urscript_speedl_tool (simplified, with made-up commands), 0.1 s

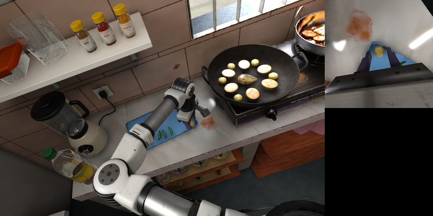R -41 700 431, 1 100 0, -44 0 -90, 44. Base. Camera 1382, -19 78 59, 97 24 0

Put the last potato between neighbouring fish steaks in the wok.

speedl(in_tool([0.000, 0.000, 0.010, 0.00, 0.00, 0.00]), a=5)
rq_move(153)
set_base([0.000, 0.000, 0.00])
